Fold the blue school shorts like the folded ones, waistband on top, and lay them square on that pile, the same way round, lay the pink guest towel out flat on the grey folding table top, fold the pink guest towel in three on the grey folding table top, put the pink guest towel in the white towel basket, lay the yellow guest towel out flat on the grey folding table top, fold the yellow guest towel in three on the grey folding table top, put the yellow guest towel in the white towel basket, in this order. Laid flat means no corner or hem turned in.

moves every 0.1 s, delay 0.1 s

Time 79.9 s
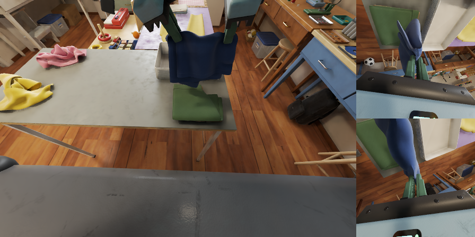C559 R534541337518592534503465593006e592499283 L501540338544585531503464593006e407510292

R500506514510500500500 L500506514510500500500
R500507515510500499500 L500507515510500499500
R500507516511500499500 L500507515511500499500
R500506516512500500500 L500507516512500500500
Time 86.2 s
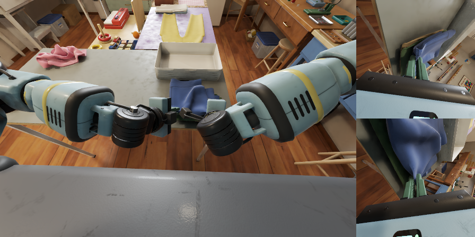C559 R532592312520568570502428569006e589523293 L500591313544563564502428570005e401543294

hold
hold
R503500500
R505500499
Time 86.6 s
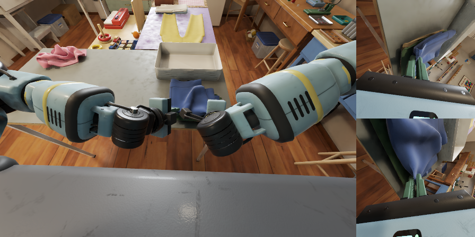C559 R532593312520569570502428570006e589523293 L500591313544563564502428570005e401543294

R506500499
R506499499
hold
hold
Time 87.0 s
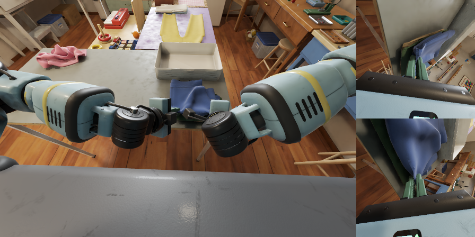C559 R535592312519569570502428570006e592523292 L500591313545563563502428570005e401543294

R502500500
hold
R502501500500501500518 L499500500500500501519
hold
hold
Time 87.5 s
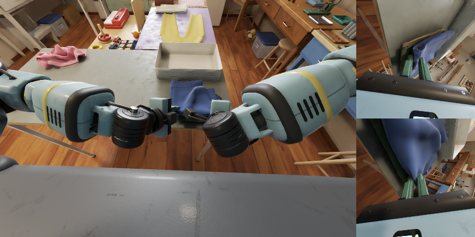C559 R535593312520569570503428570018e592523292 L500591313545563563502428570023e401543294

hold
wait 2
R499498499 L499499499
R497493491 L495495492
R495487484 L491489485
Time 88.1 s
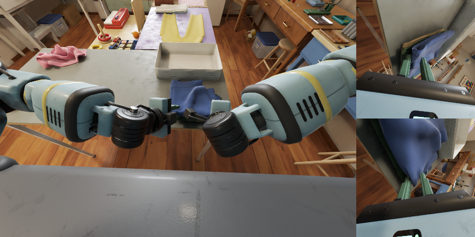C559 R535592312520569570503428570024e592523292 L499591313544563563503428570024e401543294

R495483483 L489485485
R496482486499499500500e491481497 L492487491
R498489492e494482497 L497493497499500500500
hold
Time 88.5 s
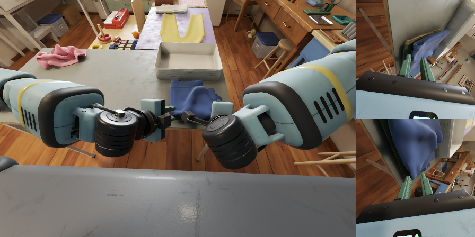C559 R533585305519569570503428570024e589518292 L496585307544563563503428570024e397540293

hold
L500501500
R500499500499500500540 L499499500500499500526
R500495501497498500540 L496495501497497500500
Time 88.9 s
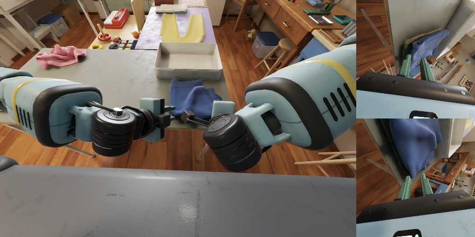C559 R533585304519569570502429570024e589516292 L495585307545564563503429570024e397539293

R500491501496496500540 L493490503494494501500
R500488501495494500540 L490487505493492501500
R500487501493494501540 L489486505493491501500
R500486502492493501534 L488485505492490502500
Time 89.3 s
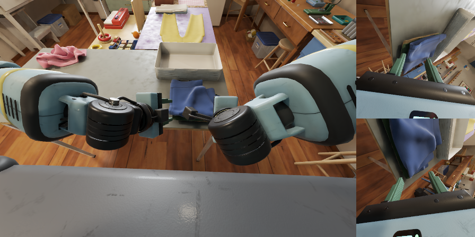C559 R533581305516573566499433574071e593513289 L493581308539568561497434575050e396535292

R500486502493493501500 L488485505491490502500e499482498
R500486502492492501500 L487485506490489501500
R500487502492492501500 L486485506490488501500
R500489502492492500500 L486486506490488502500
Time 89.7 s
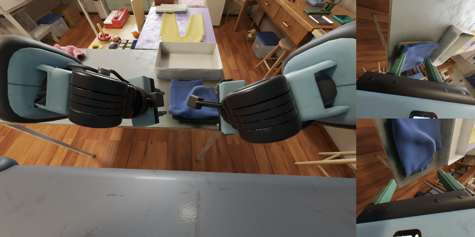C559 R533575305508581559491442581105e602509283 L487574310529577557486445582050e395528291

R500492502491491500500 L486487506490488502500
R500494502491489500500 L485488506491488500500
R500496502493487498500e510498492 L484489506492487499500e494489495
R499497503494485497500 L484489506493487498500
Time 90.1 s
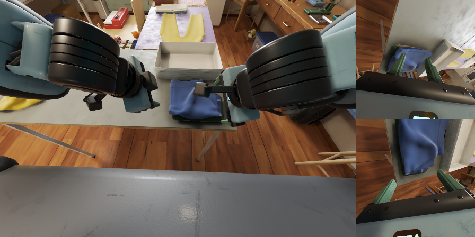C559 R533571306500587548479453586105e609509279 L481569312518585549472457586050e394523289

R498498503494485496500 L484489506494487497500
R498499502494484496500 L483490507495486497500
R497498503495483496500 L482490507495486498500
R496499503495483496500 L483490506494486497500
